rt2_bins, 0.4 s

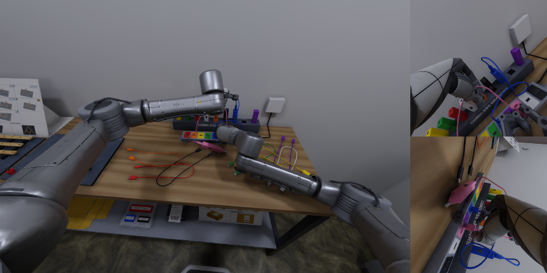R 707 -58 69, 84 -20 -50, 23 97 0, 11, tips 15 31 134, 17 70 135, 7 47 80, -11 44 71. L 763 -32 166, 17 -4 -98, -95 26 -17, 0, tips 19 -46 122, 20 -56 124, 7 -48 68, -11 -47 60. Base. Head 4 42. Camera 140 5 557, 74 6 -68, 7 -100 0

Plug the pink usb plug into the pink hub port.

0 128 127 128 128 128 124 227 128 128 128 128 128 128 128 128 128 128 128 128 128 128 128 128 128 128 255 128 128 128 128 128 128 128 128 128 128 128 128 128 128 128 128 128
